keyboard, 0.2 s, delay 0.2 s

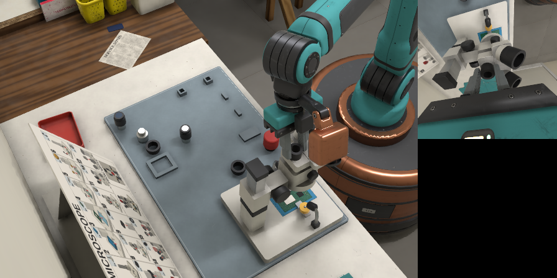R 160 938 665, 11 97 -21, 86 1 51, 30. Camera 1183, -1 80 59, 100 2 0

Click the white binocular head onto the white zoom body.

> d1 f2 x30
